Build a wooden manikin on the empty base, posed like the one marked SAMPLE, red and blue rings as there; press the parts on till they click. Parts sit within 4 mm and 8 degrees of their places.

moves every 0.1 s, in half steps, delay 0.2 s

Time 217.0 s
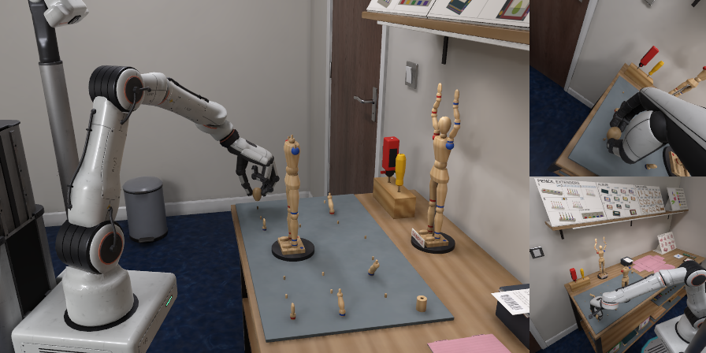C521 R488656631500600499599500515023t521544676i534588678m509589678r486560582l469559574e414553535

R498442486
R500428474
R500418464t502508499r500501499
R500412452
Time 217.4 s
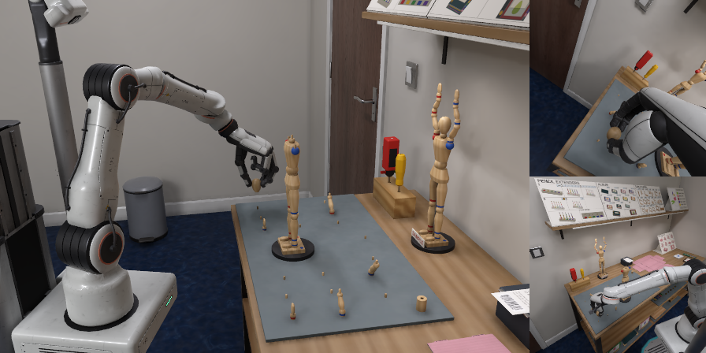C521 R488646629501600500599499515023t521544676i534588678m509589678r486560582l469559574e412551532

R502414444t502509498i499495499m499496498r500501498l500500499
R505418438498500502500t501510497l500500498
R507424434i499494498r500501498
R509426430
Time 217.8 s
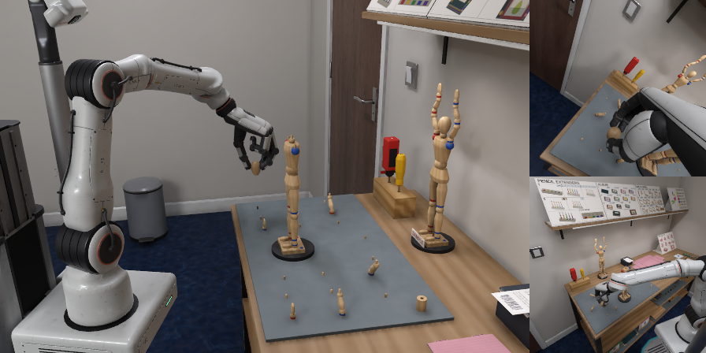C521 R488627619501600500599499515023t522544677i533588678m509588678r486561581l469559574e407547520

R513428428
R517430426
R519432426496500500500
R523434426
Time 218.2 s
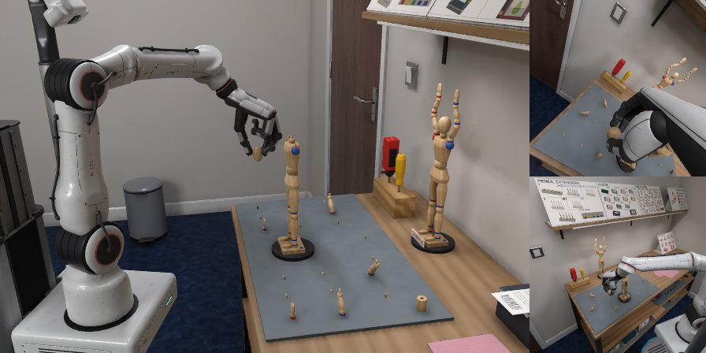C521 R491611604500600500599500515023t522544677i533588678m508588677r486561580l469559572e401545509

R527434424
R531436424
R533438426
R537440426
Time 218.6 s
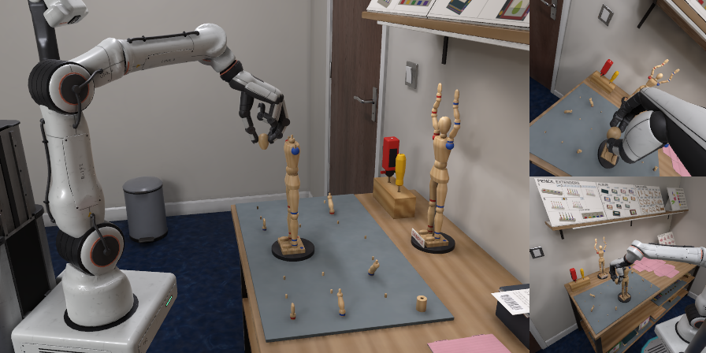C521 R496597587500600499599500515023t522544677i533588678m508588677r486561580l469559572e396545501

R539444428498502500500
R537450436
R538456442
R536464452
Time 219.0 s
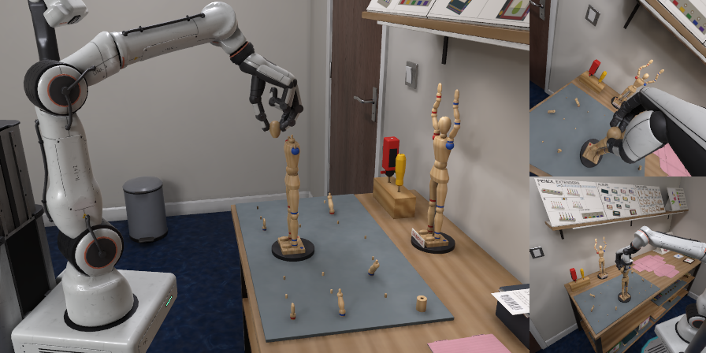C521 R504584572499600499599501515023t522544677i533588678m508588677r486561580l469559572e394545500

R532472460
R524482470
R518490476498500498500
R510502486
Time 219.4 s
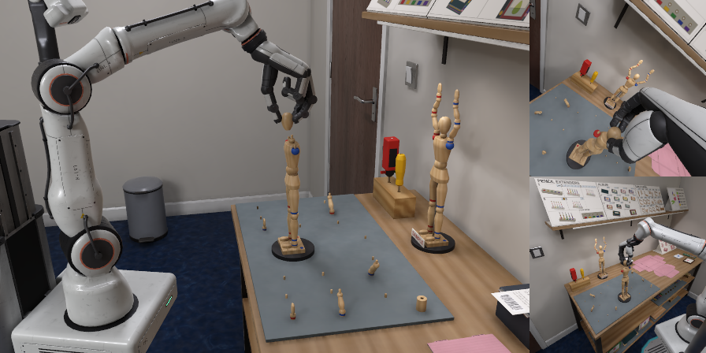C521 R512577562499600499599501515023t522544677i533588678m508588677r486561580l469559572e396545501

R502510494
R498510498t500510498
hold
hold
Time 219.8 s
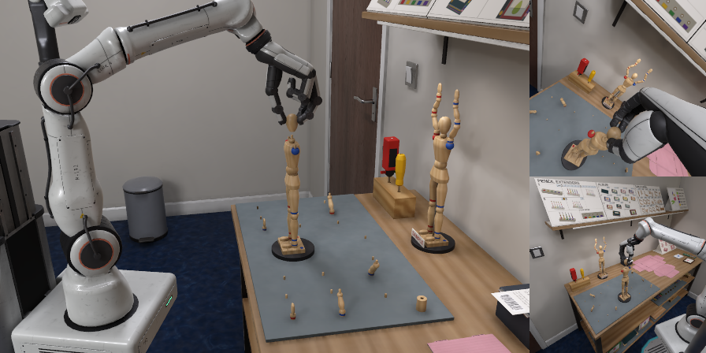C521 R514578560500600498599501515023t522544677i533588678m508588677r486561580l469559572e397545502

hold
R500502498498500502500
R500504498498500504500
R500506498
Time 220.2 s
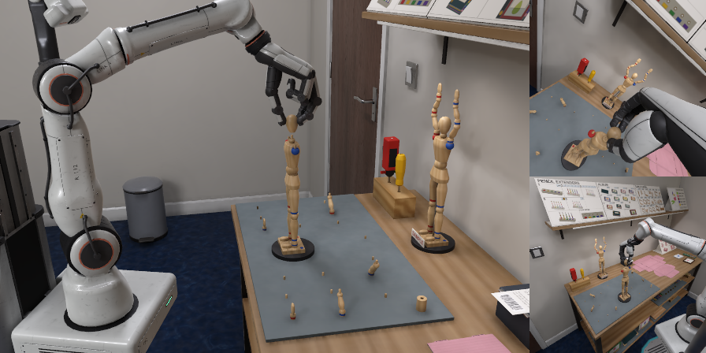C521 R514579560500600498599501515022t521544677i533588678m508588677r486561580l469559572e396545502

R500506498
R498508498
R498508498
hold
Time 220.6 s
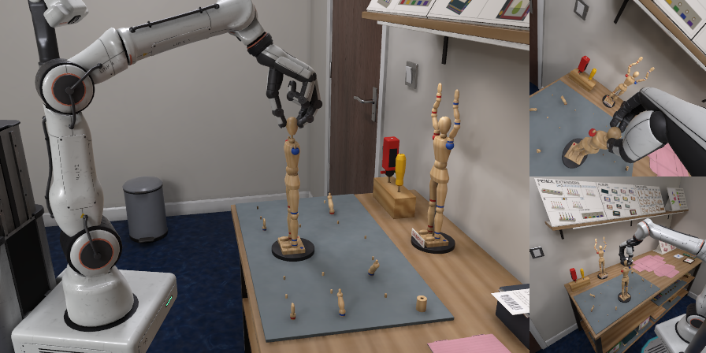C521 R514580560498600497599502515022t521544677i533588678m508588677r486561580l469559572e397545502

hold
hold
R500506498t501517495i499491498m500494498r500500501l501500501
R500508498t502527491i498486496m500490496
R500510496t503530489i498484495m500488495
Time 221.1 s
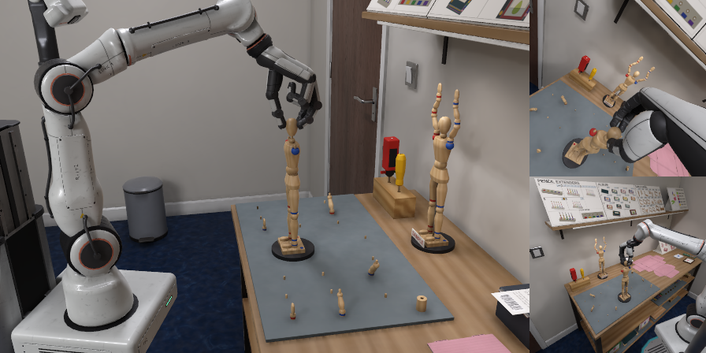C521 R514581560498600497599502515022t521544677i533588678m508588677r486561580l469559572e397545502

R500510496r499500499
R500512498l500500499
R500516498m499487495
R500518498
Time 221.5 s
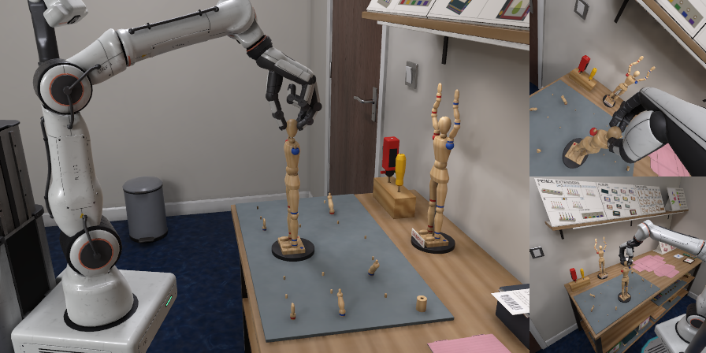C521 R514582560498600497599502515020t521546676i535587678m509588677r486561580l469559573e397545502

R500520498
hold
hold
hold
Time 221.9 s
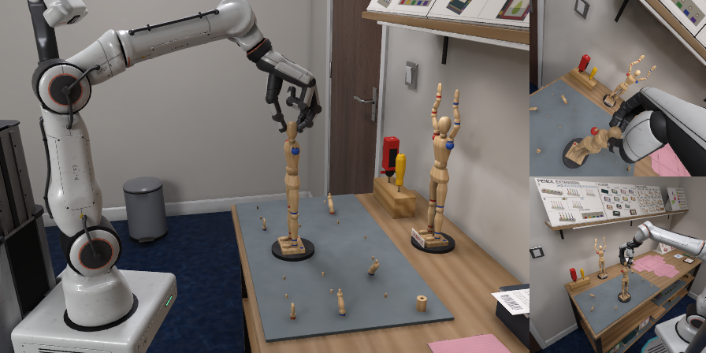C521 R514583560498600497599502515020t521546676i535587678m508588677r485561580l468559572e396545502

R500508498
R500504498
R500498498
R500494498
hold
Rt504526492i496485495m500489496r500501499
Rt505529490i496484494m500488495
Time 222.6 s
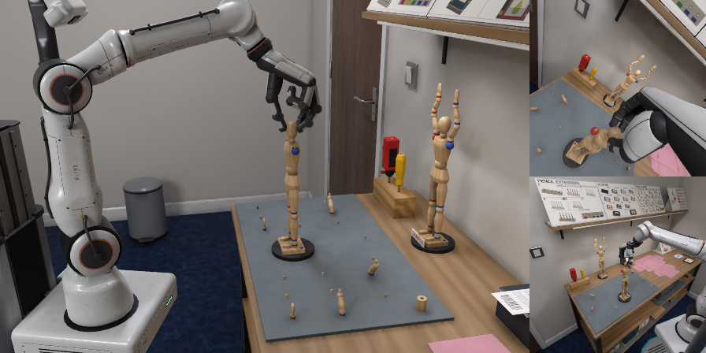C521 R514583560498600497599503515020t521546676i535587678m508588677r485561580l468559572e397545502

hold
Rt503522493i498488496m500491496
Rt501508498i499496499m500497499
R500498496t500499500i500501500m500501500
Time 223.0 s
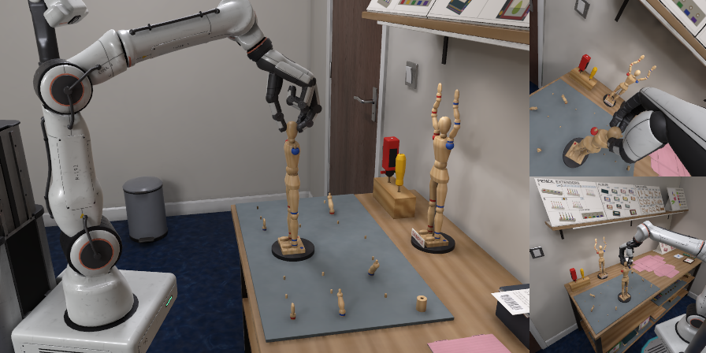C521 R514583560498600497599503515021t521545676i534587678m508588677r486561579l468559572e397545502

Rt500499500i500501500m500501500
Rt500499500i500502500m500502500
Rt500499500i500502500m500503500
R498498498t500495500i500506500m500506500r500499502l500499502
R498496498t500490499i500510499m500509500
R498492498t500492500i500508500r500497508l501498507
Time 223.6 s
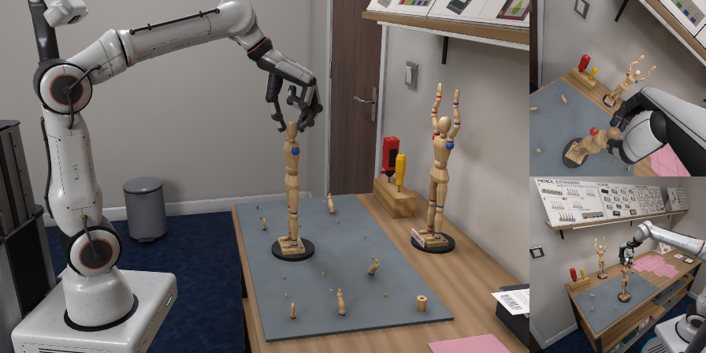C521 R514583560498600497599502515028t521542677i534591678m508591677r486561579l468559572e397545502

R498482498t500496500r500498505l501499505
R500472498r500496506l502497505
R500462498m501500500r500497505l502498504
R498460498l501499505
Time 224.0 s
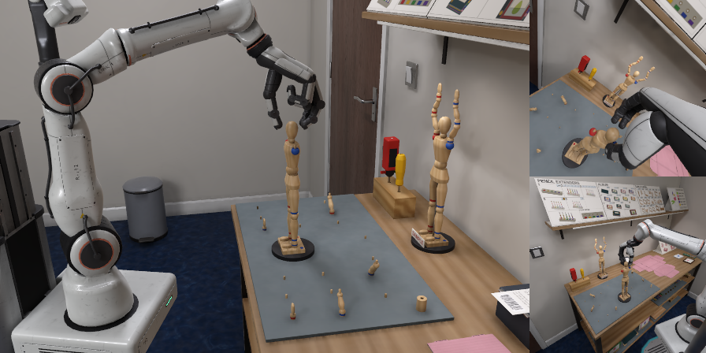C521 R514580560498600497599502515045t521533676i534600678m508599677r486558586l469557579e397545502

R498466498r500500503l500500502
R498476498r500501502l500501502
R498488498
Rr500501502
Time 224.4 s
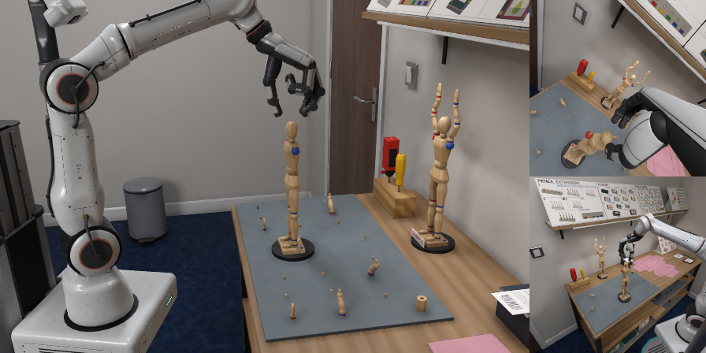C521 R514572560498600497599502515045t521533676i534600678m509599677r486555592l470555583e399545503

Rr500501501
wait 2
Rt500495501i498507501m499494497
Rt500481503i496523503m498477481
Rt500465502i492535501m498464454
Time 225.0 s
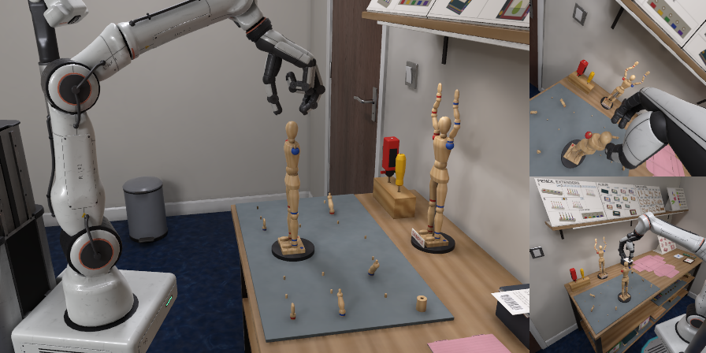C521 R514572560498600497599502515045t521533676i534600678m509599677r486557594l470556585e400545504

Rt501462498i492532498m500475448
Rt501472495i492524495m501490460
Rm501497481
Rm501497490
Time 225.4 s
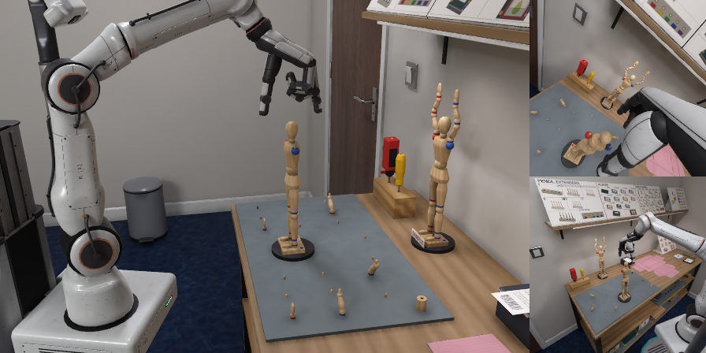C521 R514572560498600497599502515087t521493678i525641679m508563623r486557594l470556585e400545504

Rt500499500m501500493
hold
hold
R504502504t500510501i500495501
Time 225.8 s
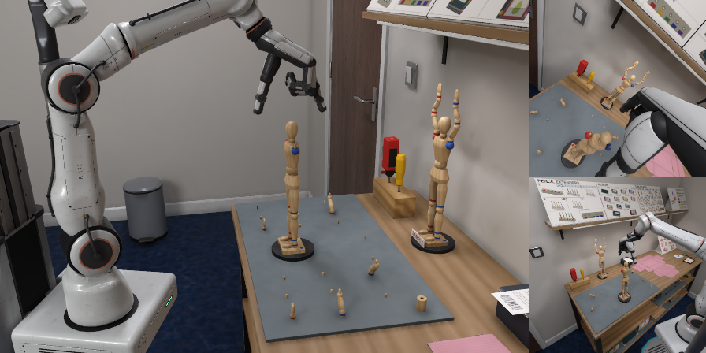C521 R514572560498600497599502515099t522484675i522647677m509561607r486557594l470556585e400545504

R508508512498500498500t500512501i500490501
R512520522496502498500t500511501i500489501
R514530530496502498500t500511500i500491499
R522542540494500498500t500513500i500491499
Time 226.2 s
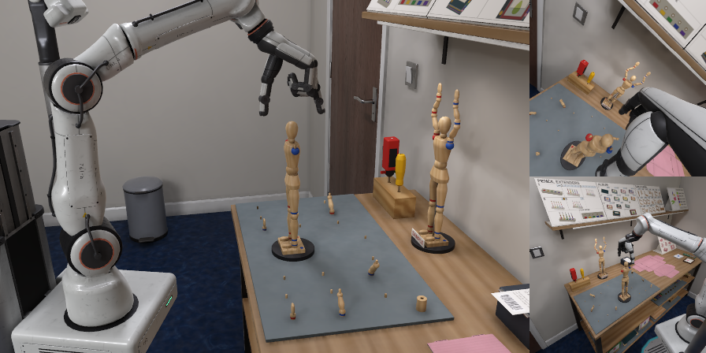C521 R515573562499600496599502514083t522495676i522637679m509562606r486557594l470556585e401545504

R526552548494500496500t500512500i500490500
R528558552494502496500t500512500i500488500
R528562554494502496500t500511500i500488500
R528564556492500496500t500510500i500489500
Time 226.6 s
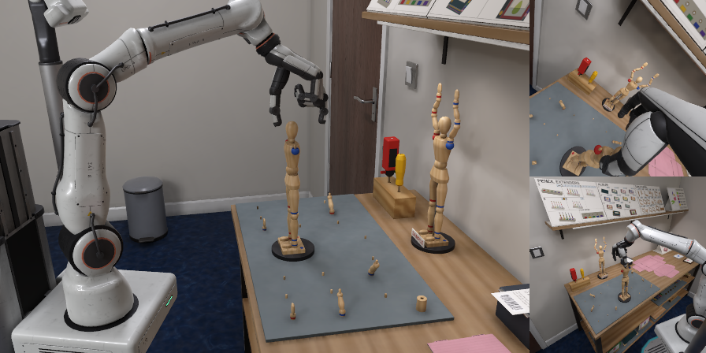C521 R521583571500600491599501513062t522510677i522624678m509562606r486557594l470556585e406545508

R528564554492500494500t500510500i500488500
R530564554492502494500t500509500i500488500
R528564554492502494500t500509500i500488500
R528566556490502494500t500509500i500488500
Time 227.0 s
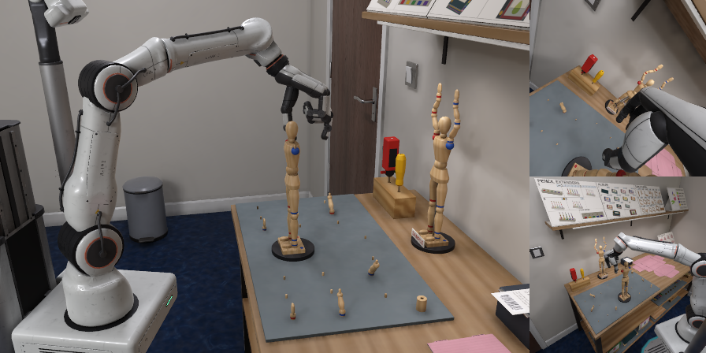C521 R528598584503599484599499512040t522524677i522608678m509562606r486557594l470556585e415548517

R528566554490502494500t500510500i500488500
R528566554492500494500t500511500i500489500
R530568554492500494500t500511500i500494500
R528566552492502494500t500502499i500496499m500500499
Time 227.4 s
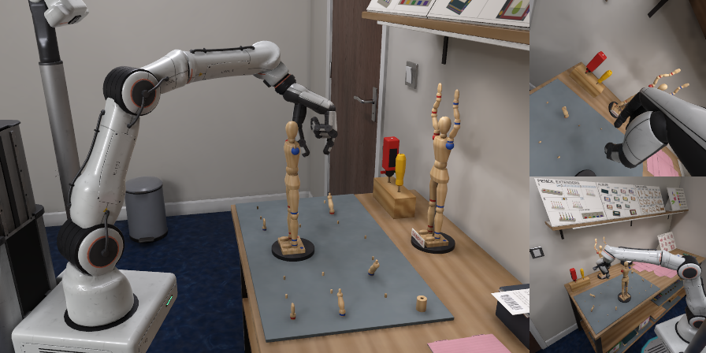C521 R535613596505597476599497511020t522536677i522592678m509561606r486557594l470556585e424553528

R526568552492502494500t501511497i502487496m500500496r500501497l500500498
R526566550492500494500t500503500i500499500m499500500r500501500l501500500
R526566548492500496500t500506499i500495499m500500499r500500499l501500499
R522562542494500496500t501514496i502487496m500500496r500500497l500501497
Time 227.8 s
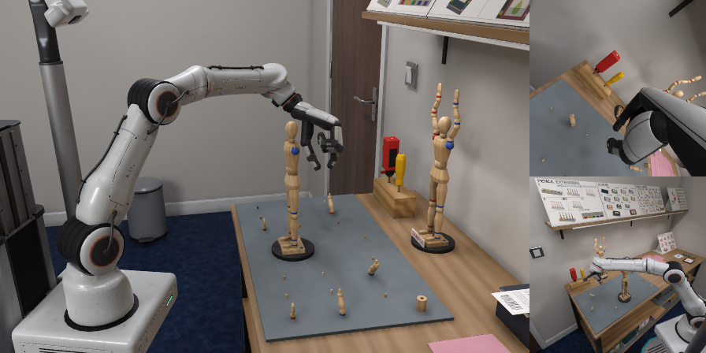C521 R541628607508595469599495510003t522547675i523581676m509562603r486557592l470556583e433562541

R518556536496500496500t499498501i499502501m500500501r500500501l500500501
R516548528498500496500i498510503
R512544522498500496500t499492503i498512503
R506538516498500498500
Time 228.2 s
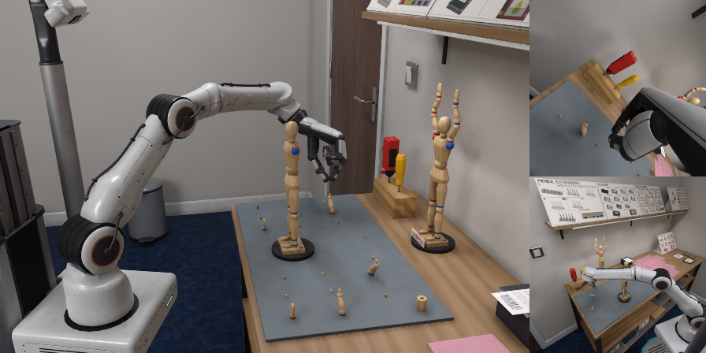C521 R546642616510593464599493510000t522551675i523579677m509561604r486557592l470556583e440573552

R502530508498500498500
R502520502
R498512500
R498504498
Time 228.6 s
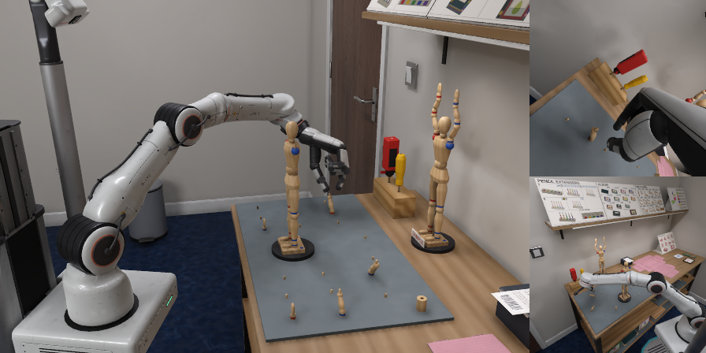C521 R548650619511592462599493509007t521546677i522586678m509562606r486557594l470556585e443580556

hold
hold
hold
hold
R498504498
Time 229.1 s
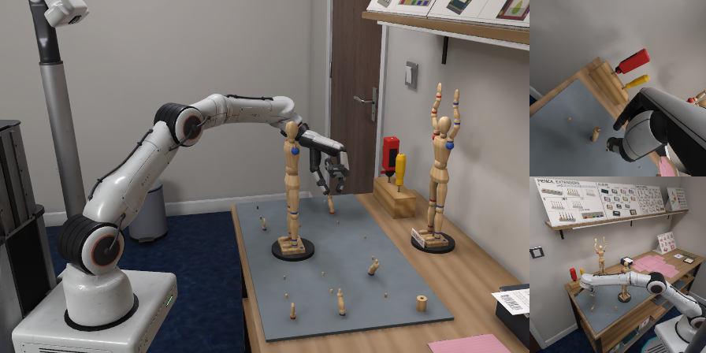C521 R548651619511592462599492510007t521546677i522586678m509562606r486557594l470556585e443580557

R498510500
R498520500
R496526498
R496532498
R498534500
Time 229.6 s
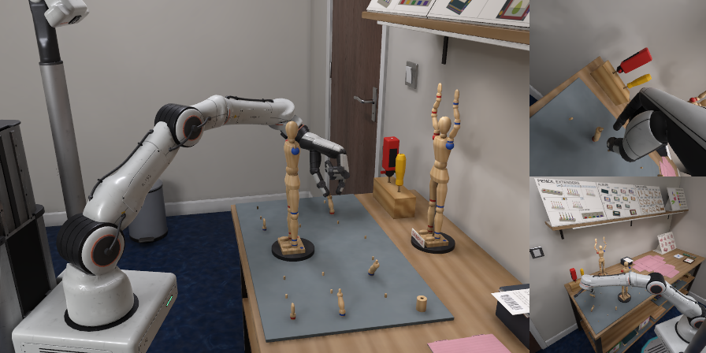C521 R548654620511592462599492510007t521546677i522587678m509562606r486557594l470556585e443581557

R498536498
R498534498
R498524498
R498516498
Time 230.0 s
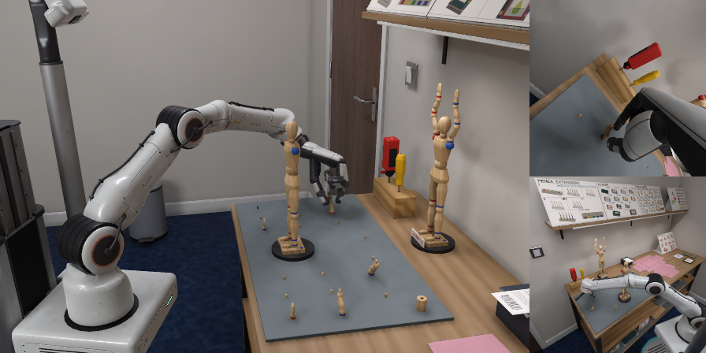C521 R548662620511592462599492510007t521546677i522587678m509562606r486557594l470556585e444582558

R498510498
R498506498
hold
hold
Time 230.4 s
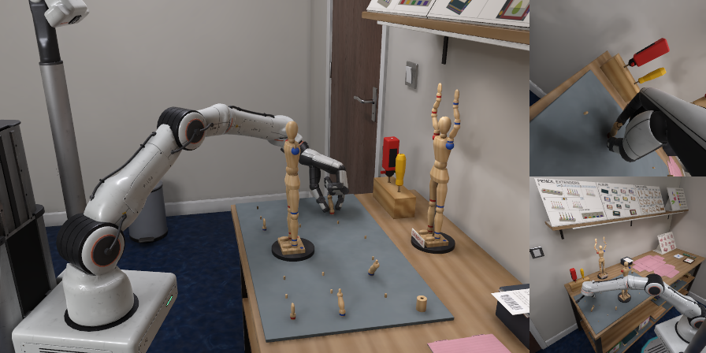C521 R548667620511592462599492510007t521546677i522587678m509562606r486557594l470556585e444583558

Rt500505500i500497500
Rt500507500i501495500
Rt500507500i501495500
Rt500503500i501495500
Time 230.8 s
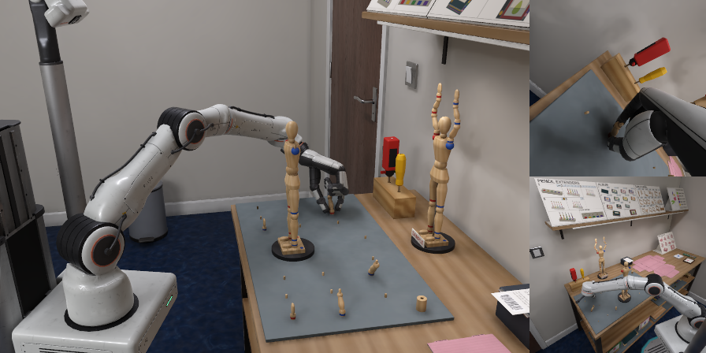C521 R548667620511592462599492510003t521549677i522585678m509562605r486557594l470556585e444583558

Rt500502499i500499500
Rt500506498i500496499m500500499r500500499l500500499
Rt501510497i501493497m500500496r500500496l500500496
Rt501512497i501491497m500499495l501500496
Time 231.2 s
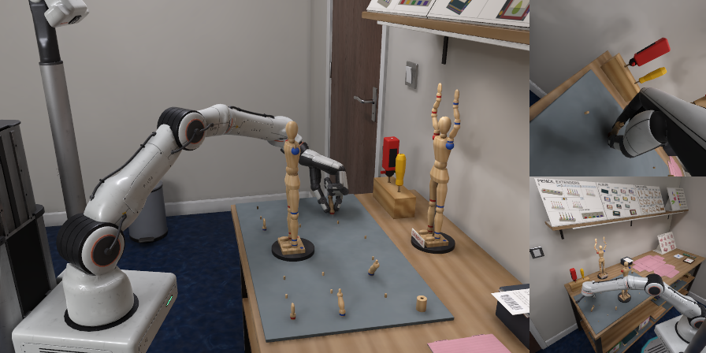C521 R548667620511592462599492510000t521551677i523582679m509562605r486557593l470556585e444583558

Rm500500495r500500496l501501496
R500494496510500502500m500500495r500500496l501501496
R500492492520500502500m500500496r500500496
R500490492516500502500m500500496r500501496l500501497
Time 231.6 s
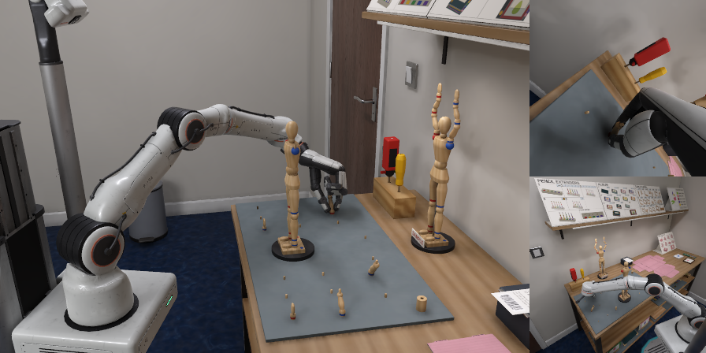C521 R548667620511592463599492510000t521553677i523580678m509562600r486557588l470556580e444583558

R500488496m500500496r500501496l500501497
R500484498m500500496r499501496l500501497
R500476498m500500496r499501497l500501497
R498472498m500501496r499501497
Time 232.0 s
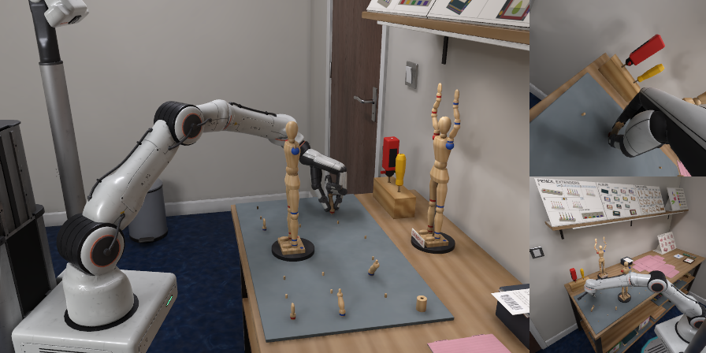C521 R548666619509595471599493509000t521553677i523580678m509562594r486558583l470558575e443579555

R498474498
R498478500m500502498r500502499l500501499
R498484500
R498492498
